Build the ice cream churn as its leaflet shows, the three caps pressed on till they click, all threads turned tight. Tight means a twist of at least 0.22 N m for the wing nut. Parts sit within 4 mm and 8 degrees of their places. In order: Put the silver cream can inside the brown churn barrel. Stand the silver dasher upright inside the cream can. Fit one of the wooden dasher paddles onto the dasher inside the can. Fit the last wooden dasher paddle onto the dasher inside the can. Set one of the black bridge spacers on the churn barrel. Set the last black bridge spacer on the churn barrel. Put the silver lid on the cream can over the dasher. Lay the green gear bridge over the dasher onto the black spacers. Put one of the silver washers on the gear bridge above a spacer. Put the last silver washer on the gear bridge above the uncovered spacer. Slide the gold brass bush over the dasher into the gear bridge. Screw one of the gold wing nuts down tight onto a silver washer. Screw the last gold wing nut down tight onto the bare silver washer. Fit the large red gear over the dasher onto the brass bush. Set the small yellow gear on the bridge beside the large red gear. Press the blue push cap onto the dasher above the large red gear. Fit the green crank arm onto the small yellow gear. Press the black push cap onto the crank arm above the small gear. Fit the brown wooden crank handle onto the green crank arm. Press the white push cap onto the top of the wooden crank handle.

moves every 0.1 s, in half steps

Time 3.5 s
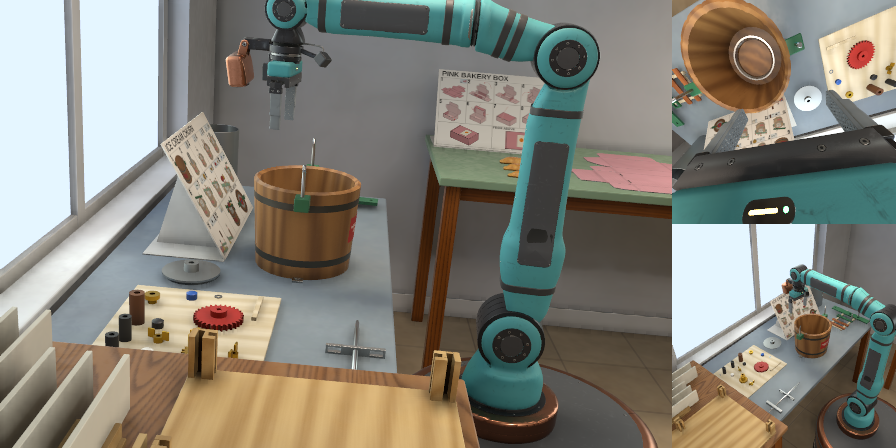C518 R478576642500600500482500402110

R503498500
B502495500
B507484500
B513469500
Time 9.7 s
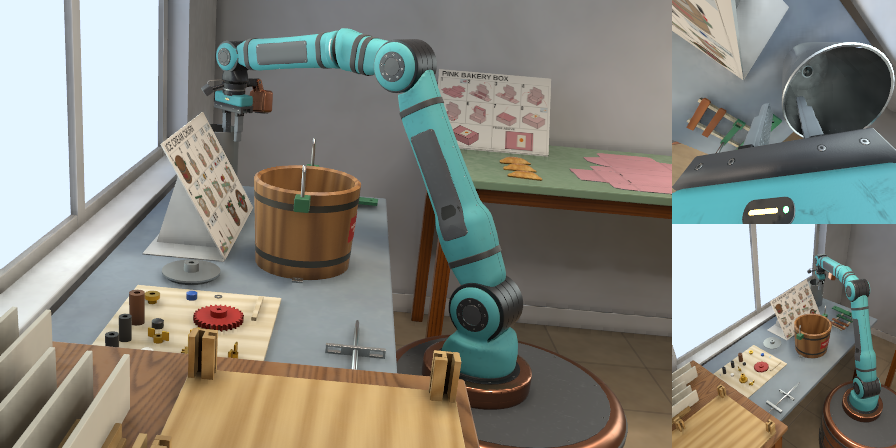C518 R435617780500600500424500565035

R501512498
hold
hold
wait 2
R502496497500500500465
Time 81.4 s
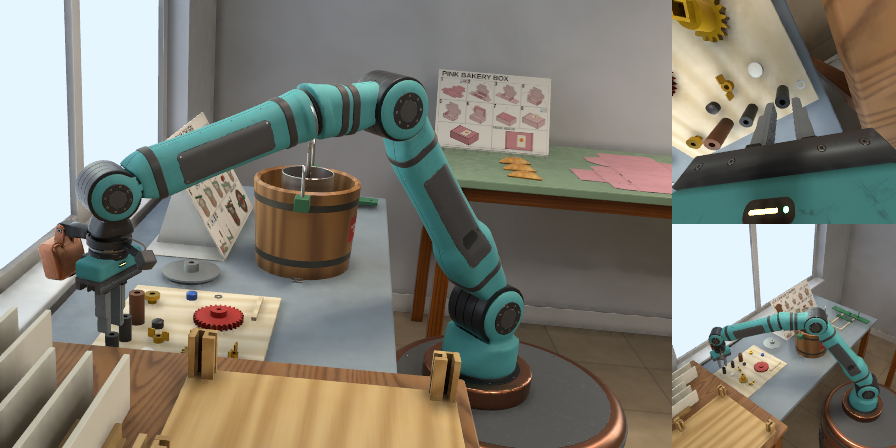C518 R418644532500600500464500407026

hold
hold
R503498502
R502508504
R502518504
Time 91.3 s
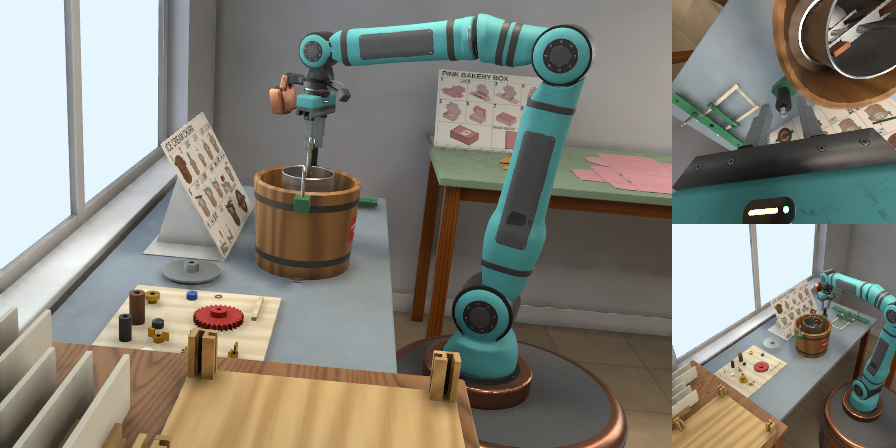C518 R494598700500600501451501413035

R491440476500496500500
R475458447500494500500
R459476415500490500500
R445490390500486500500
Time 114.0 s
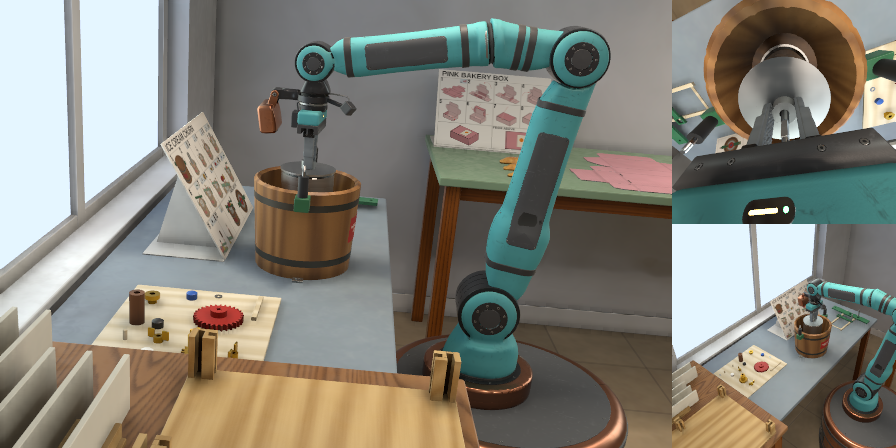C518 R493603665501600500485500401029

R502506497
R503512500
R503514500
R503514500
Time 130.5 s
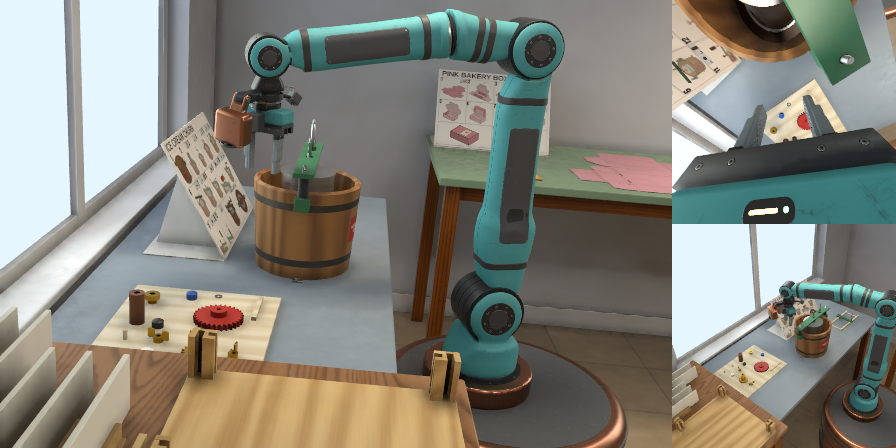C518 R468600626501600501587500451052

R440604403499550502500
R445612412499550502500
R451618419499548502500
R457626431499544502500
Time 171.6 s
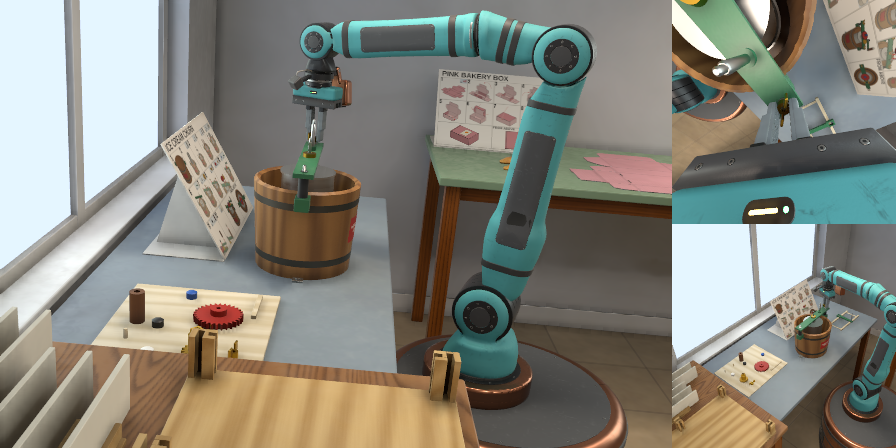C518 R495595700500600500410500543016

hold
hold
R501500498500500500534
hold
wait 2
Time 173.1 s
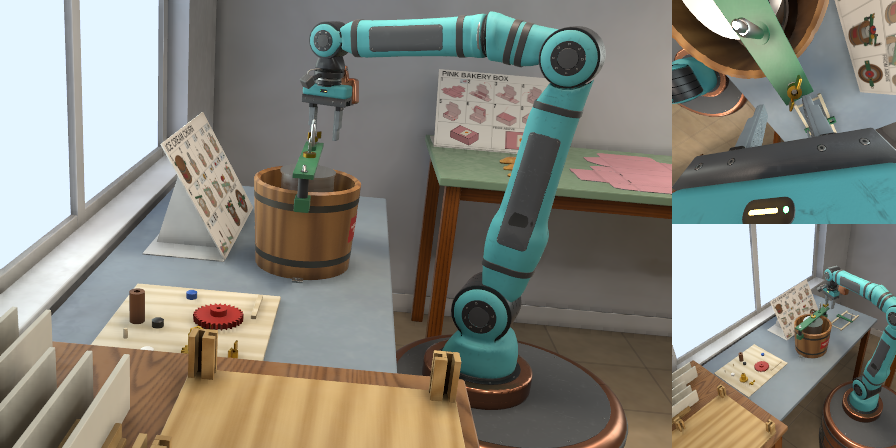C518 R502594702500600500406500534050

R538490469500470500500
R518494451500470500500
R491496448500468500500
R469498457500468500500
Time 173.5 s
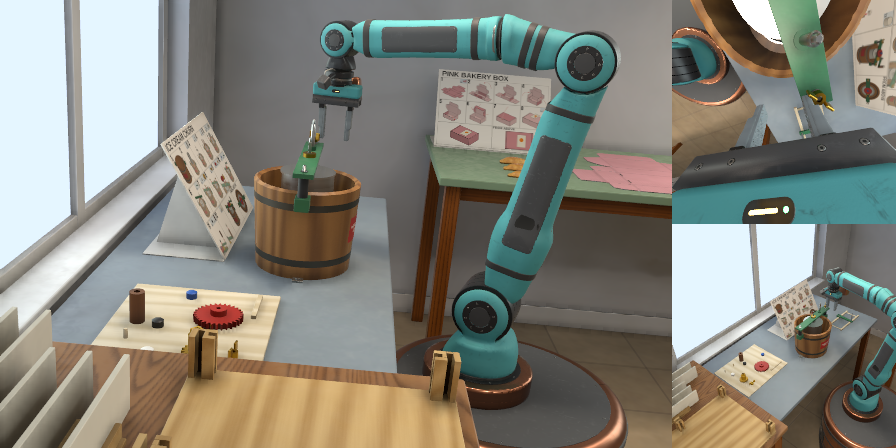C518 R506593696500600500401500516050

R455500487500470500500
R455500517500470500500
R467500545500470500500
R482500564500470500500
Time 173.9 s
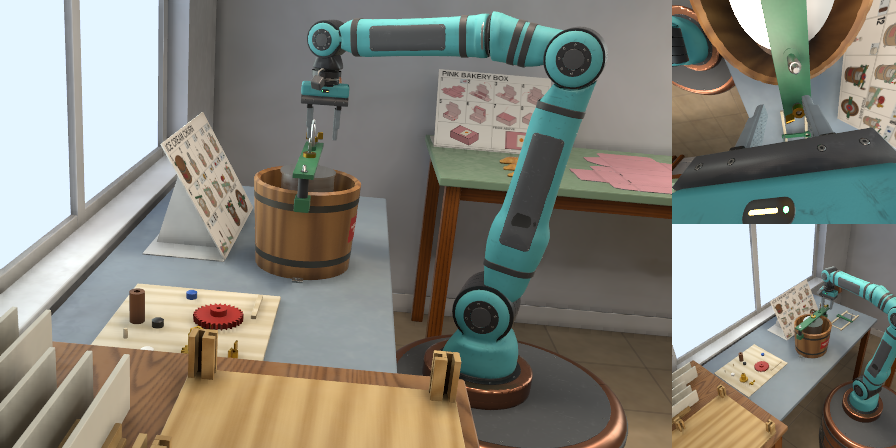C518 R498593697501600500400501497049

R508498566500470500500
R531498555500470500500
R547496524500470500500
R549498494502470501500
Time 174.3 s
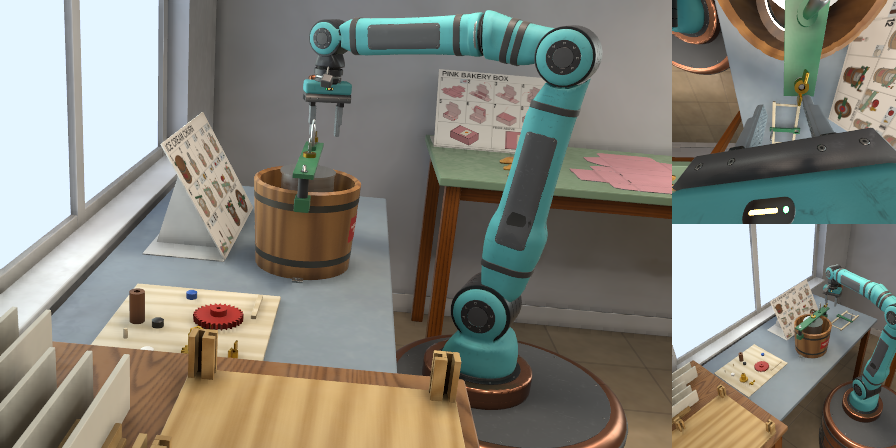C518 R501593706501600500402500478050

R538498466502470501500
R522498449500470500500
R495498449500470500500
R470500463500470500500
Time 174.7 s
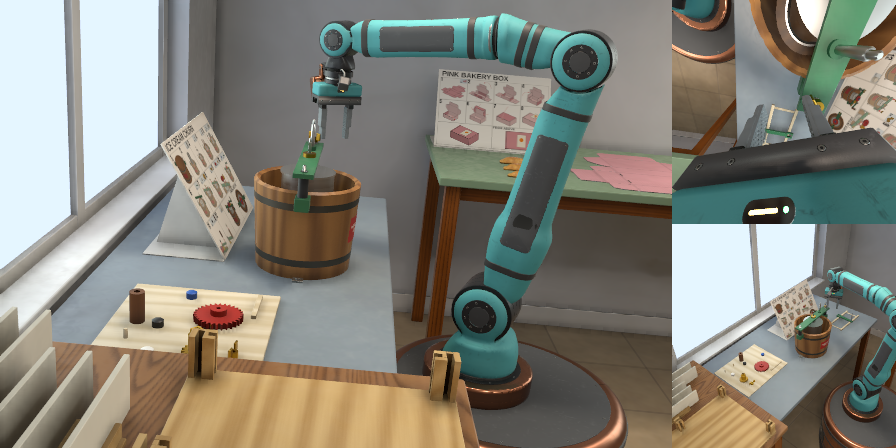C518 R506593700500600500408500460049

R450500493500468500500
R445500521500468500500
R454500546500470500500
R472498561499470502500
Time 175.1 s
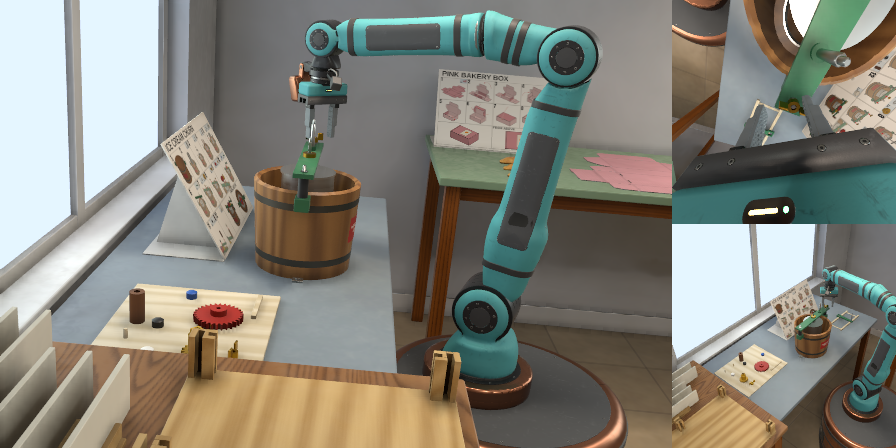C518 R497593701501600501418501443050

R502498558499470502500
R527498545500470500500
R545498516502470501500
R553498489502470501500
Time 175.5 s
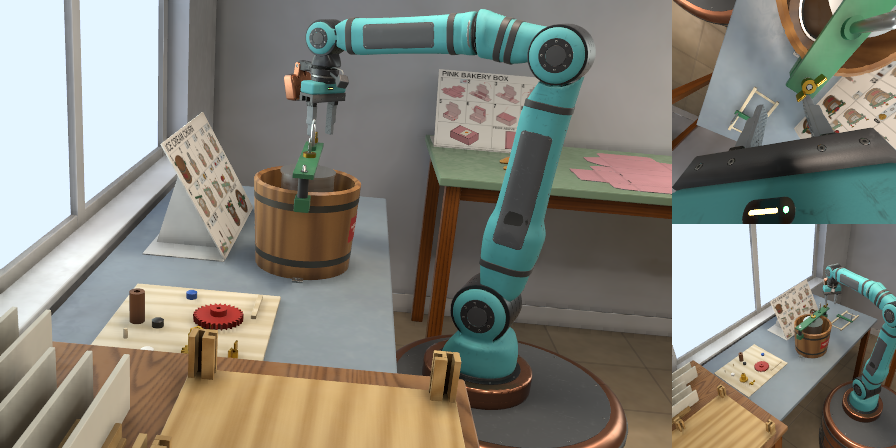C518 R499593709500600500430500429050

R542498467500470500500
R524498451501470498500
R492498454501470498500
R463498465500470500500
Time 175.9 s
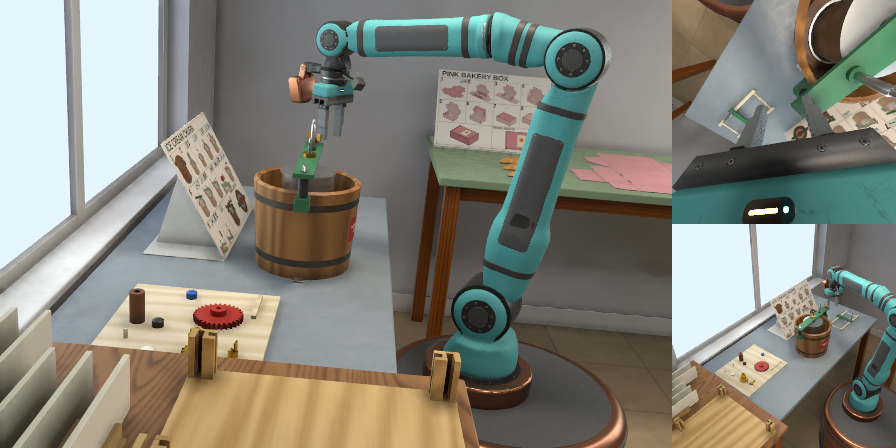C518 R503593703500600501444501417049

R443500493498470499500
R434500516498470499500
R446500540500470500500
R468498551499470502500
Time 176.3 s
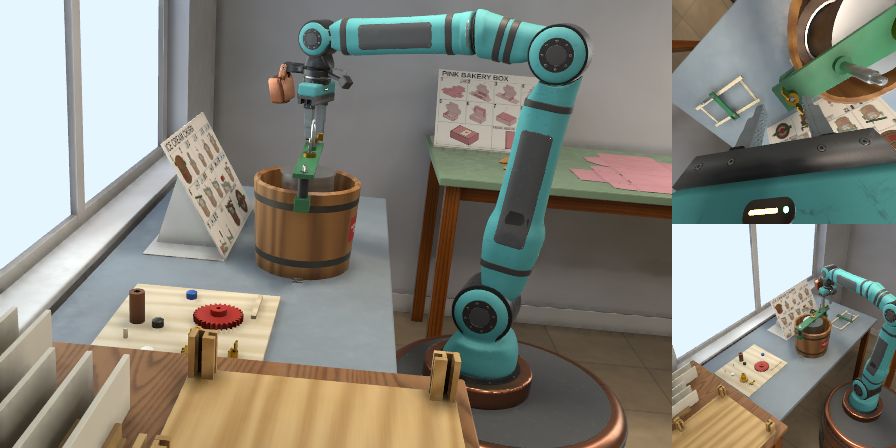C518 R493594704501600501461501408050

R504498548499470502500
R531496535499470502500
R549498514502470501500
R554498490502470501500
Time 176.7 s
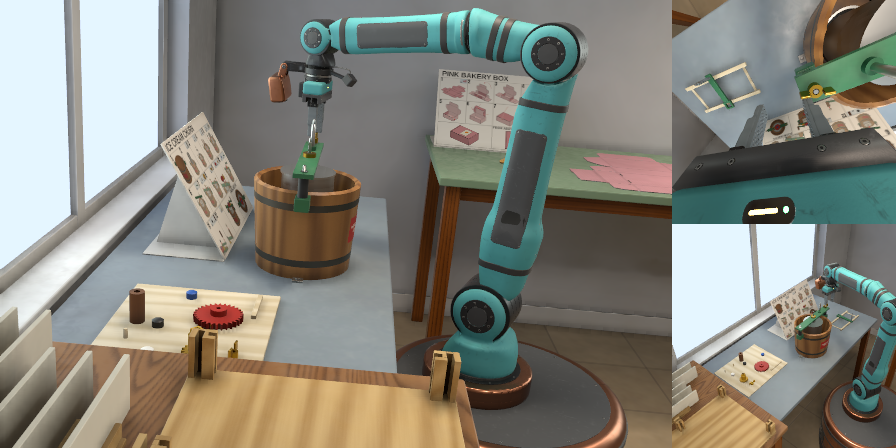C518 R495594711500600500479500402050

R541498468503470500500
R518498456500470500500
R482500457500470500500
R459500465498470499500
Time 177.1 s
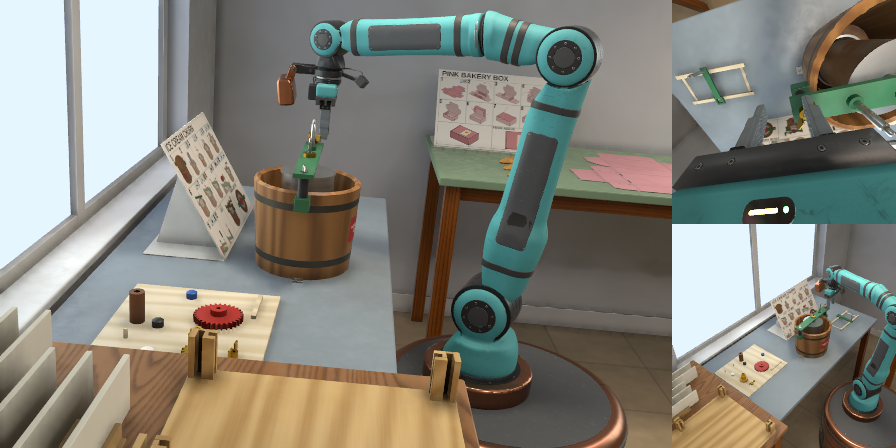C518 R499594705500600501498501400049

R462498467
R479498467500490500500
R496498475
hold
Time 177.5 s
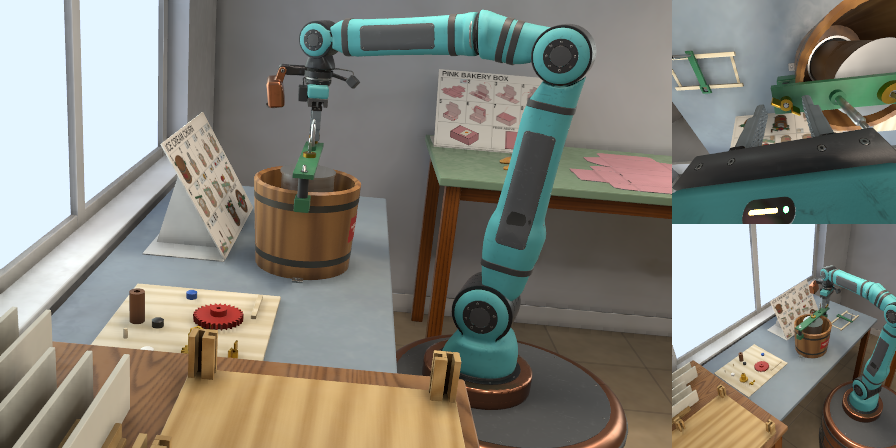C518 R494594700500600501507501400050

R502498497
hold
hold
R503498500500538500471
R501498498500578500500
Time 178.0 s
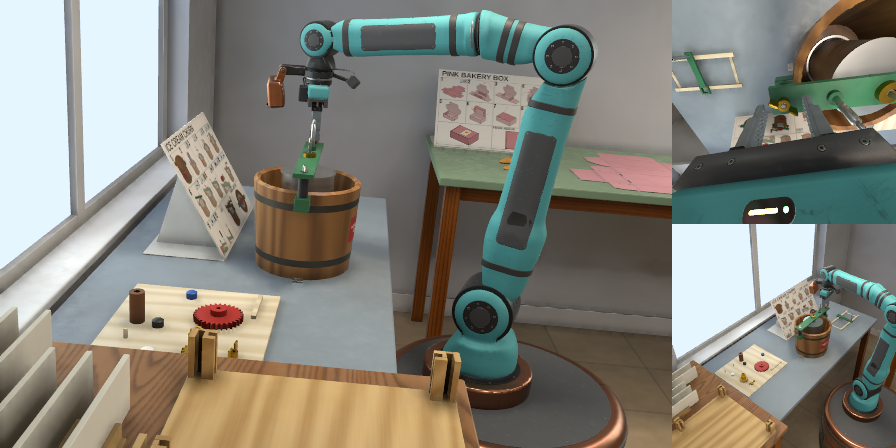C518 R494594699500600501502501400041

R501498498500604500500
R501498498500610500500
R501498498500612500500
R501498498500612500500
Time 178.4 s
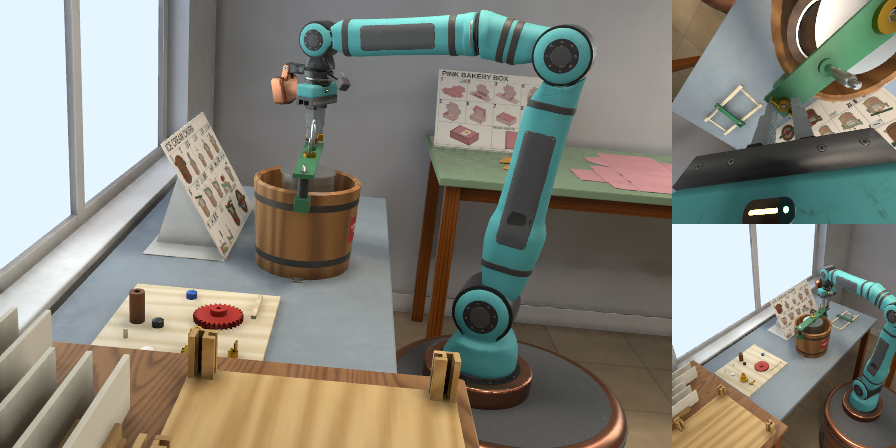C518 R494594699500600500447501415021

R501498498502612501500
R501498498502612501500
R501498498502612501500
R501498498500608500500
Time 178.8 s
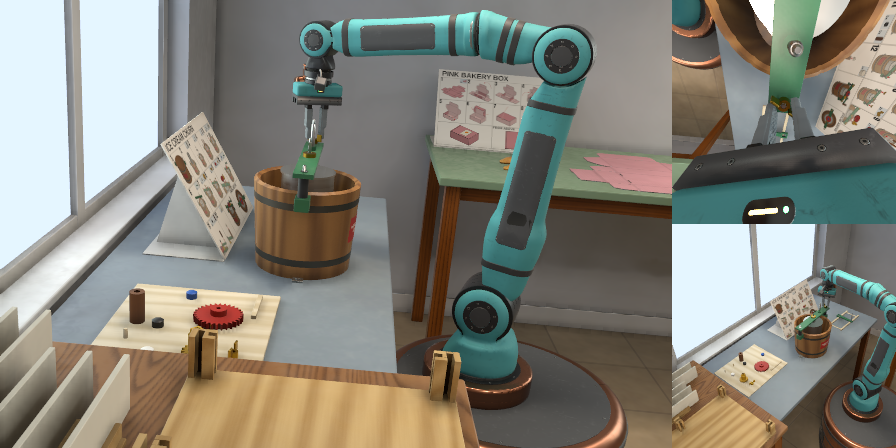C518 R494594700500600501402500478021

R501498498500588500500
R501498498500566500500
R501498498500552500500
R501498498500546500500
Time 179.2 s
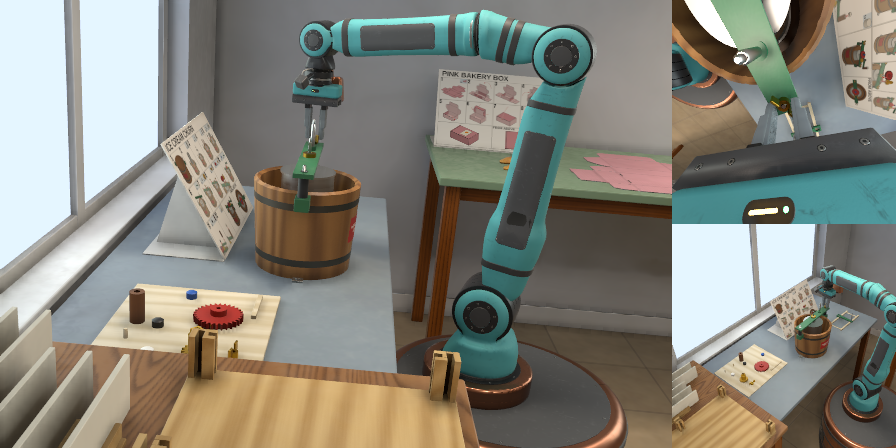C518 R494594700501600500403500525021

R501498498500544500500
R501498498499544502500
R501498498499544502500
R501498498500544500500
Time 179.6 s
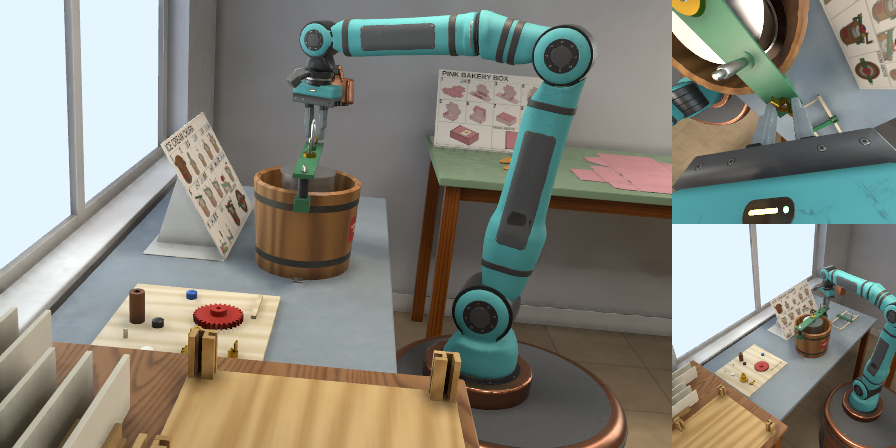C518 R494594700500600500414500550022

R501498498500536500500
R501498498500526500500
R501498498500498500500
hold
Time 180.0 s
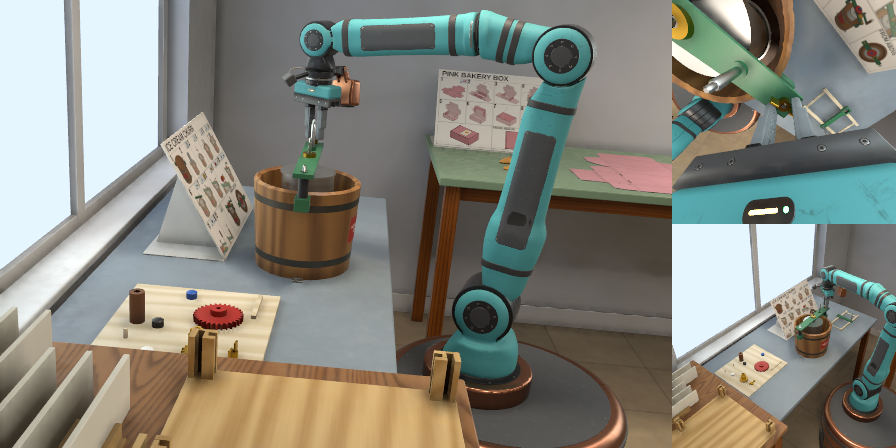C518 R494594699500600500422500562022

hold
hold
hold
R503498500500502500511
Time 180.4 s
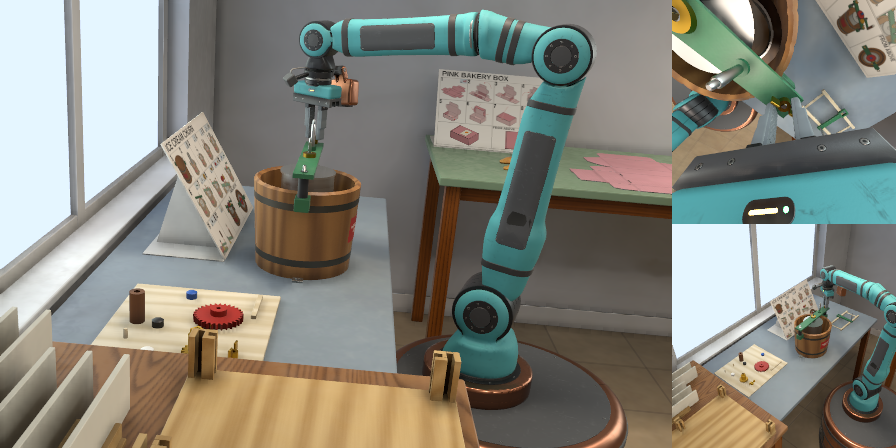C518 R494594699501600500419500559021

hold
hold
hold
R501496498
R501484498
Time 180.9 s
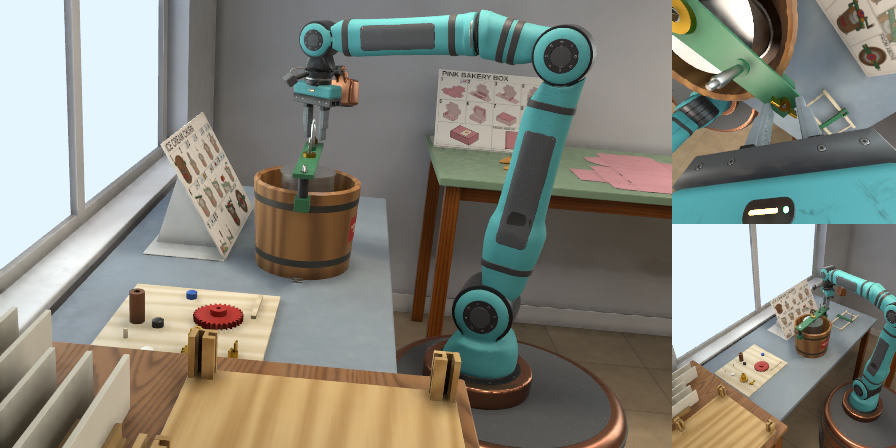C518 R494594699501600500420501560032

R501468498
R500440493500496500500
R498416479500494500500
R494410448500492500500
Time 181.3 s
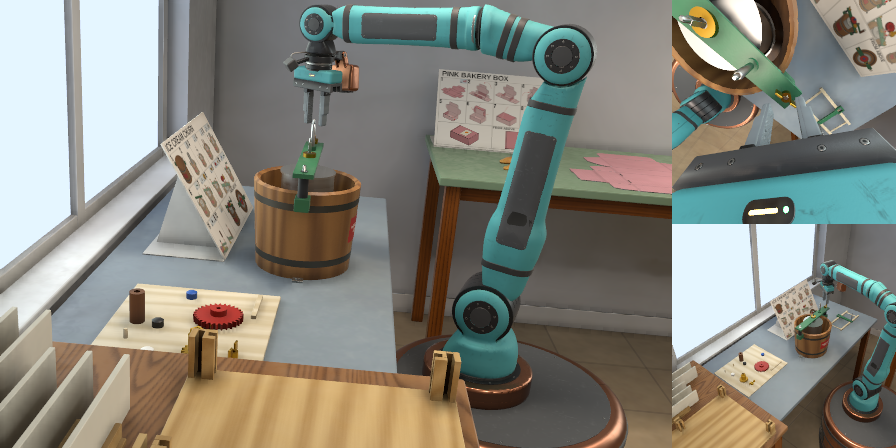C518 R494583697501600500419501558032

R487416413500490500500
R482440383500488500500
R480462366499486502500
R477486356499484502500
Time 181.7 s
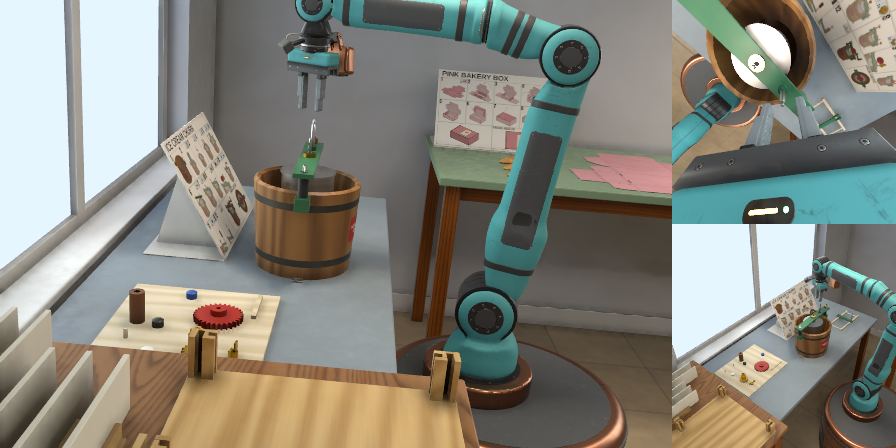C518 R491573677501600501414500552032

R477500353499482502500
R477514353497482500500
R478524355497482500500
R478530355497480500500
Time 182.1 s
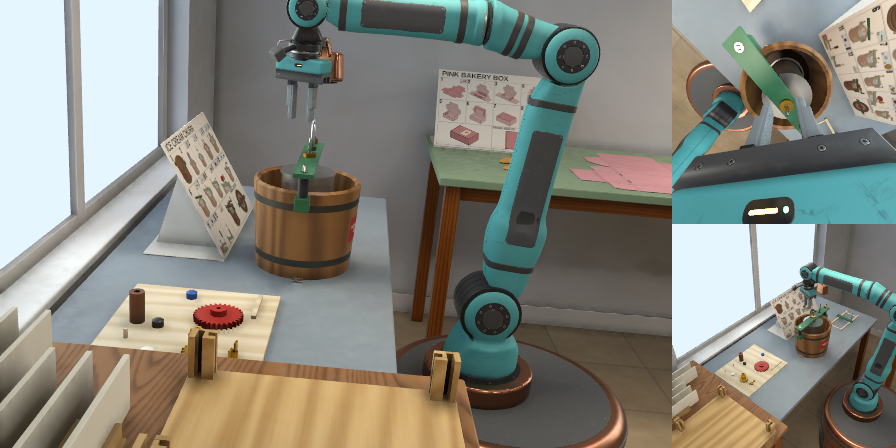C518 R486575651500600501409500542032

R478536355497478500500
R477542356498478499500
R477546359498478499500
R477550359499478502500
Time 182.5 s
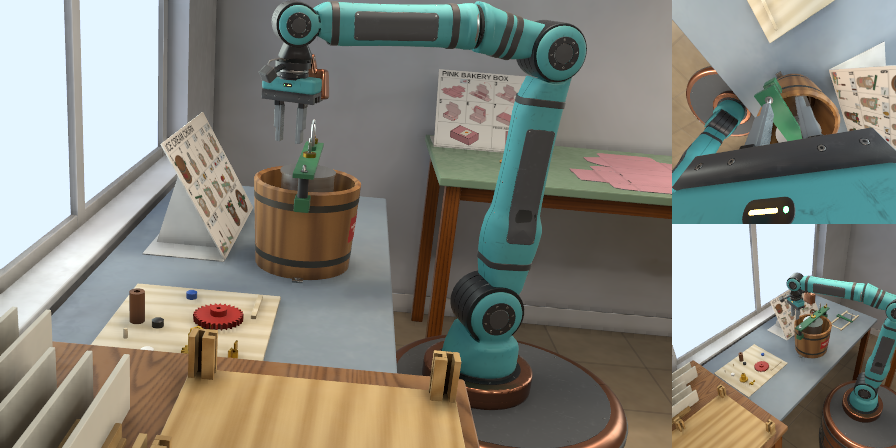C518 R482583626501600501404500529032

R478554362499478502500
R479558363497478500500
R480562366497478500500
R479566367497478500500
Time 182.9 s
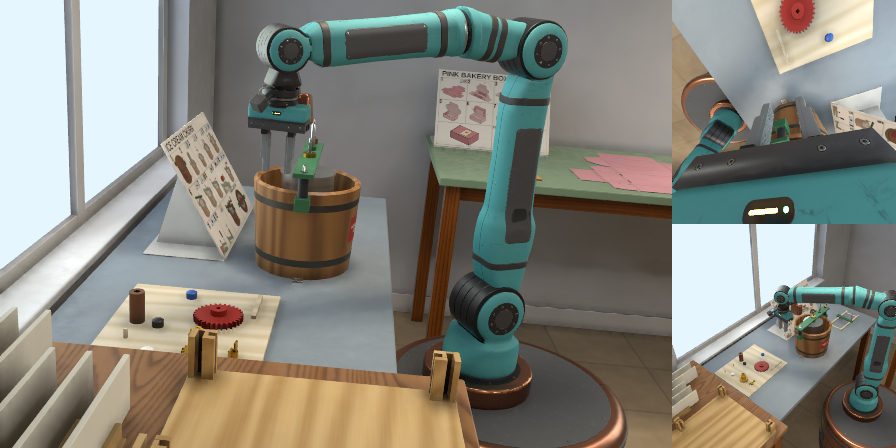C518 R478593601500600501401500516032

R480570369497478500500
R479574370498478499500
R480576373500480500500
R480580376499480502500
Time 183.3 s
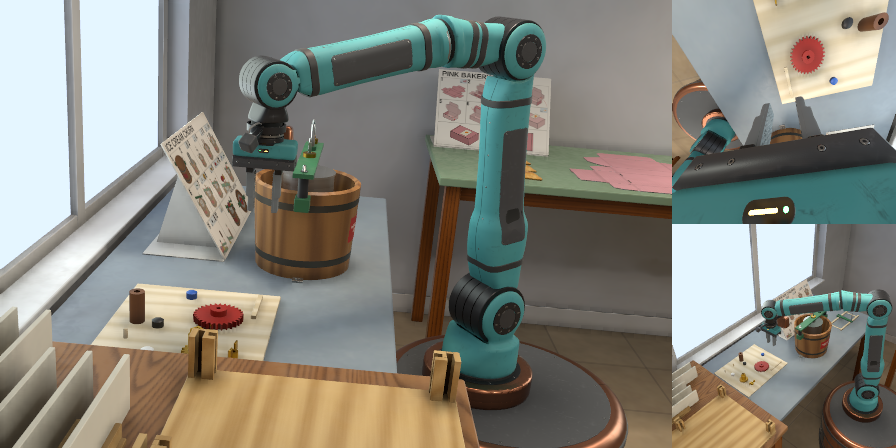C518 R474606578500600501400500503032

R482584380497480500500
R483590385497482500500
R482596390498482499500
R483604395499484502500
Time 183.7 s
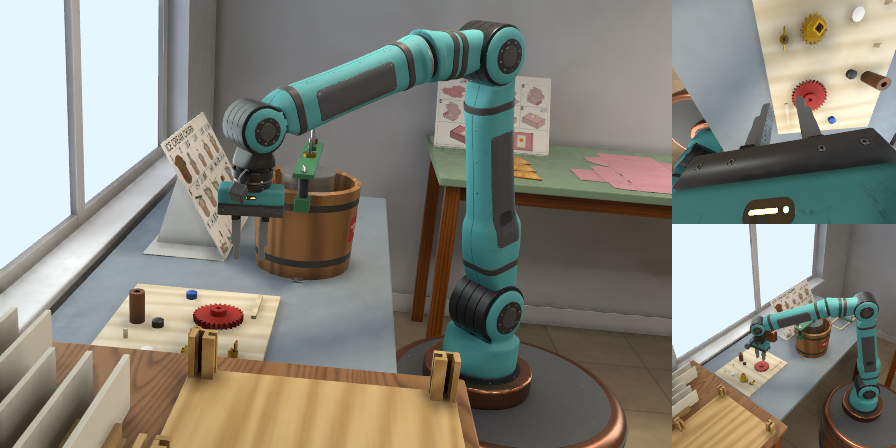C518 R471622557500600501400501492032

R483610403499484502500
R487618416499486502500
R488622432498488499500
R493616455498490499500
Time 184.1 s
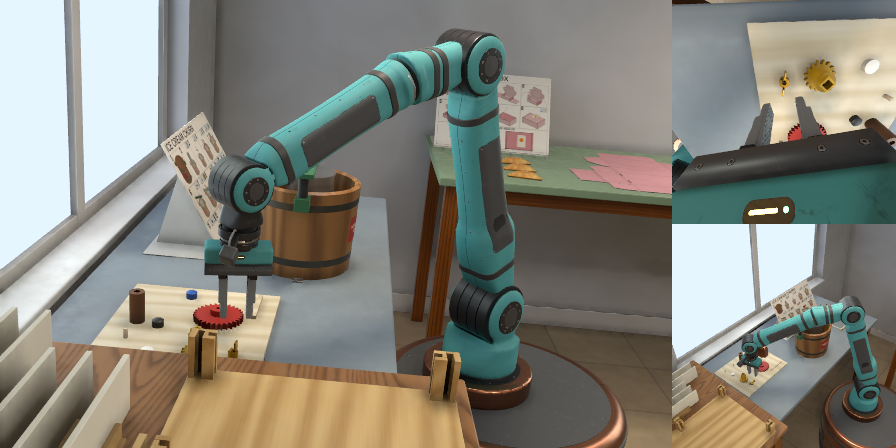C518 R468644543500600501401501483032

R498604476
R502578491
R503554500
R502528501499500502500
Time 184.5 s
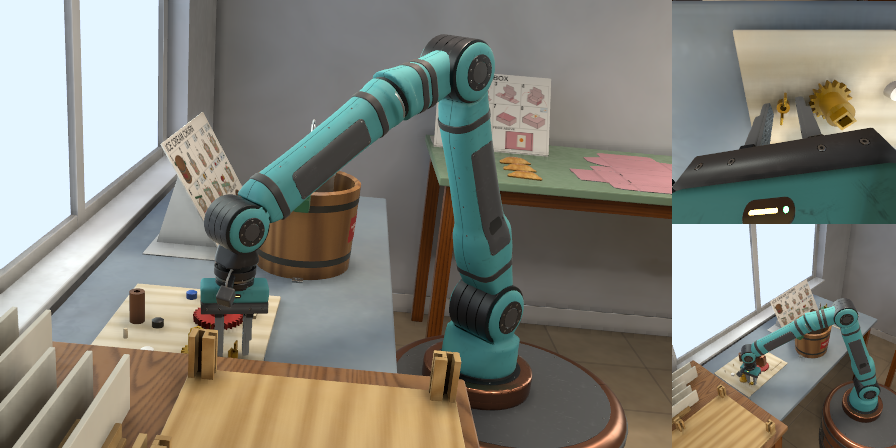C518 R468658540501600500402501481032

R500512503
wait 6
R503496502
hold
hold
hold
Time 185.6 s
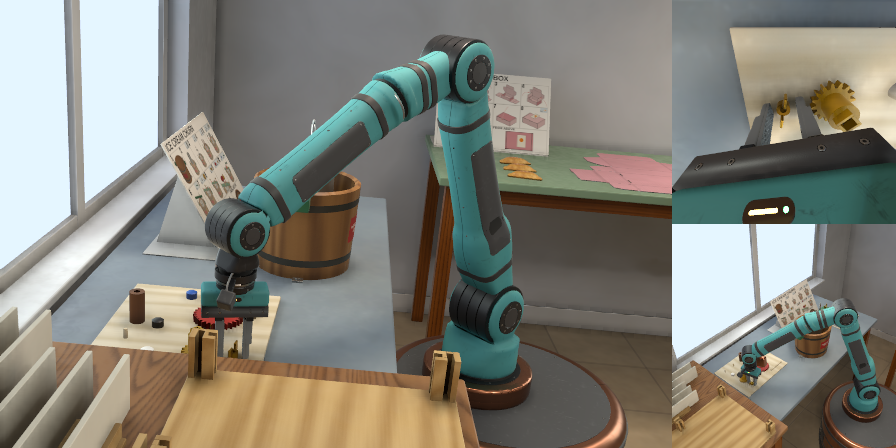C518 R468659541500600500402500481032

R502496501500500500468
hold
hold
hold
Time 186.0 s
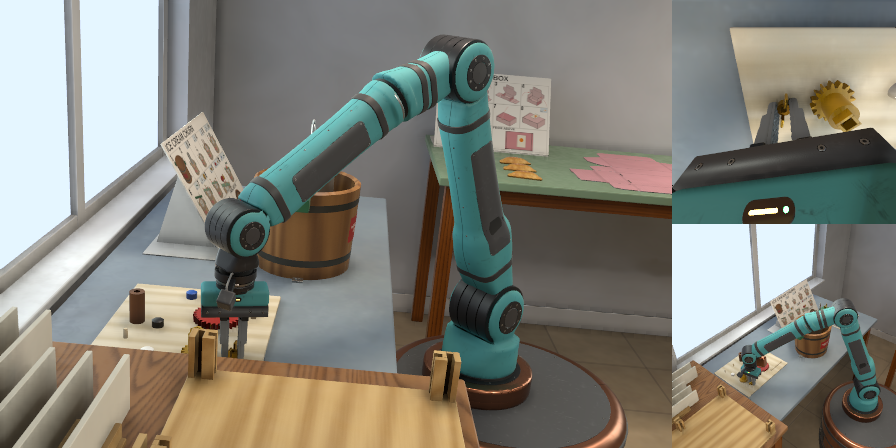C518 R468659541500600500402500481016

R502490501
R502474501
R502450507
R506418519
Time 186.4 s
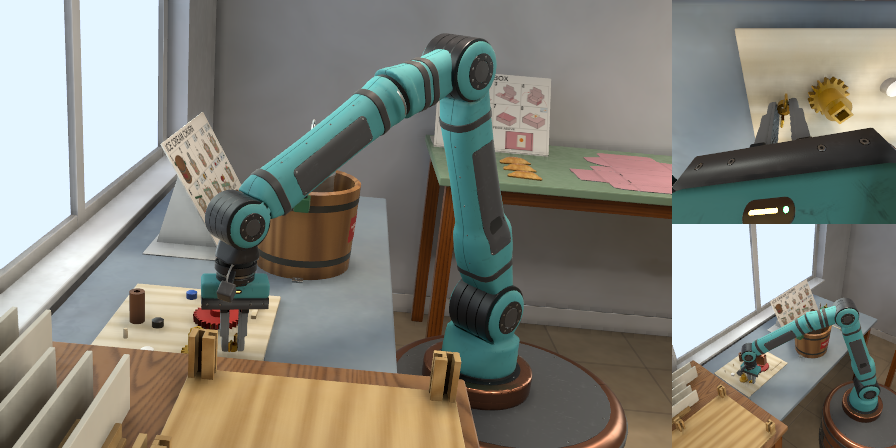C518 R468654541500600500402500482016

R510392537
R516378562
R521376583
R527384602
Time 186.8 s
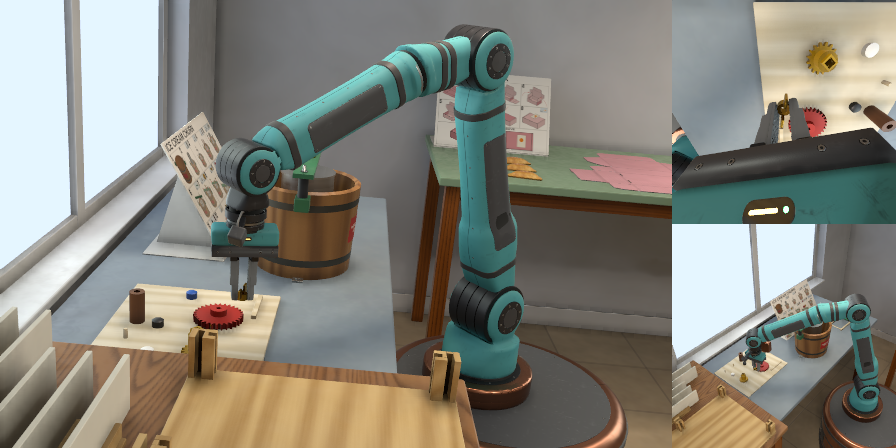C518 R470633553500600500402500482016

R530392611
R532402618
R531408623
R532414628
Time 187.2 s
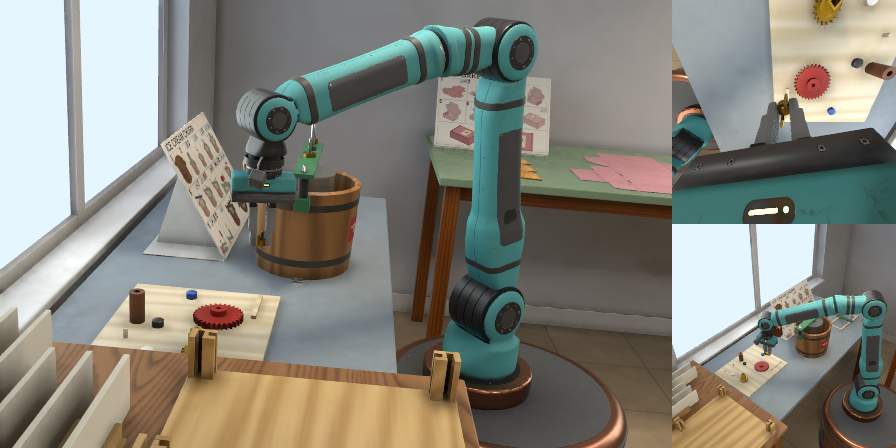C518 R476615574500600500402500481016

R532418631
R533422634
R534424635
R535428638
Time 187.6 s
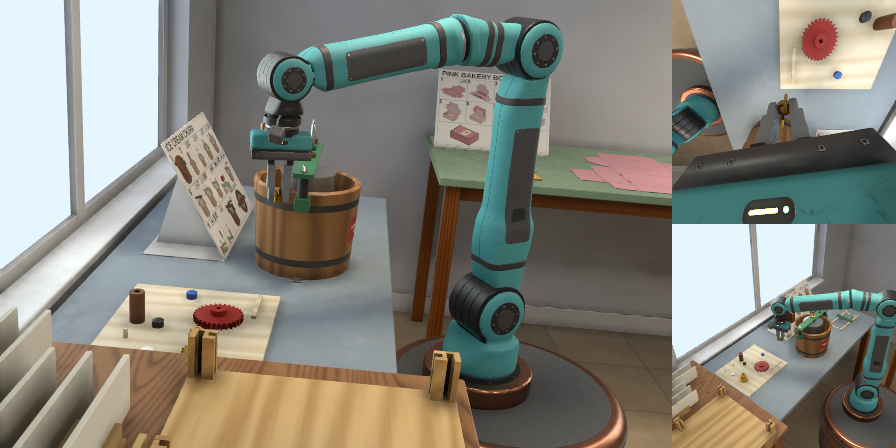C518 R481602597500600500402500481016

R535432638
R535438638
R532446628
R528456613
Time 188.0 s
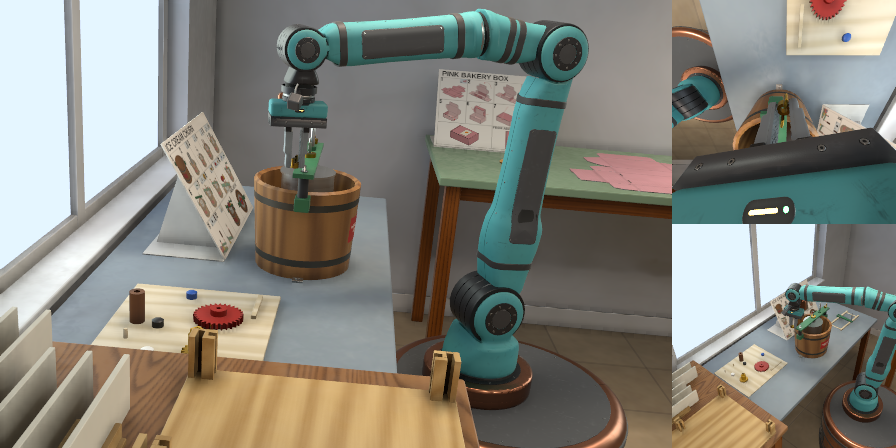C518 R487591621500600499402500481016

R523470589
R515486561
R508500536
hold
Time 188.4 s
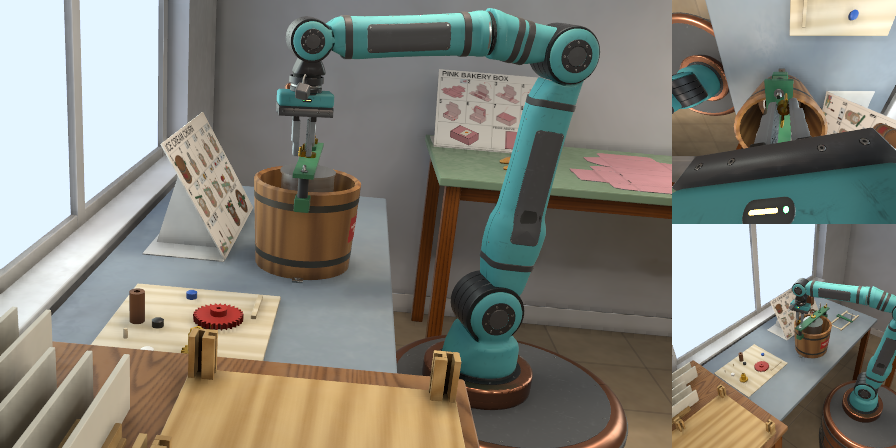C518 R489589631500600500402500481016

hold
hold
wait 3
R503500500
hold
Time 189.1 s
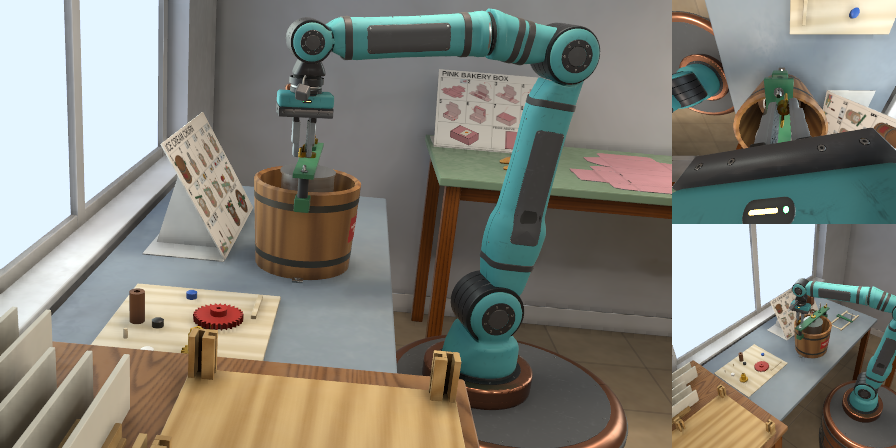C518 R489589631500600500402500481016

hold
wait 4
R508506493500498500500
R514514488
R514520488
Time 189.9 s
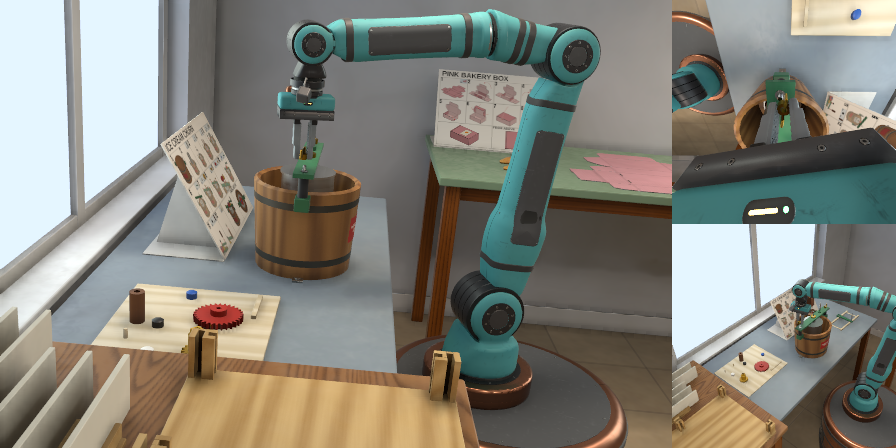C518 R490591630500600500402500481016

R509520494
R503520500
R502518501500508500500
R503510500502544501500
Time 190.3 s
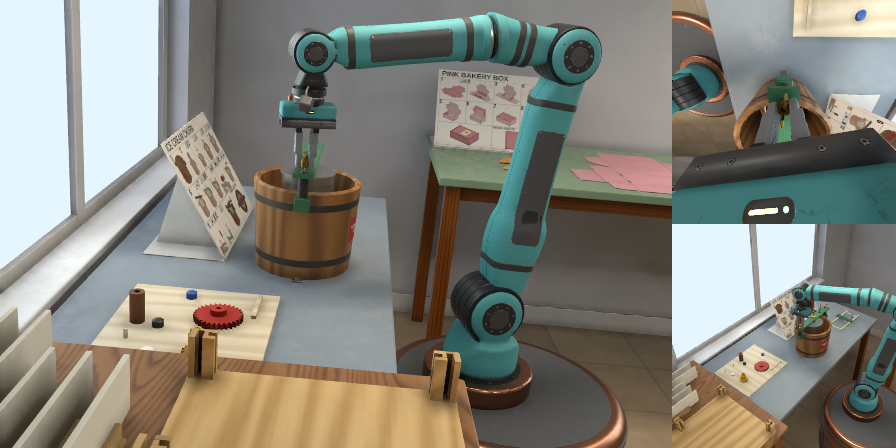C518 R491595630501600500402501482016

R503502500502584501500
R503500500500614500500
R503500500499616502500
R501500498500582500500
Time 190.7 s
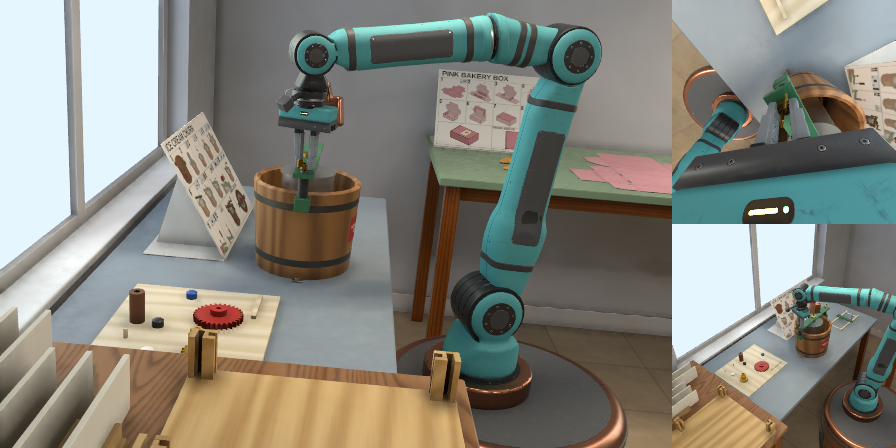C518 R491595630500600501408500540016

R501500498500540500500
R501500498500512500500
hold
hold
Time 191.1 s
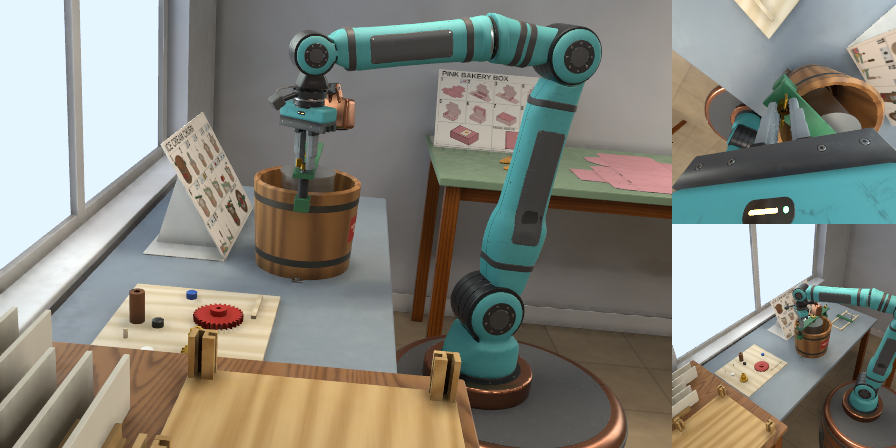C518 R491595630500600501417500556016

hold
R503498500500500500500
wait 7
R503498500500500500534
hold
R500498500500498500500
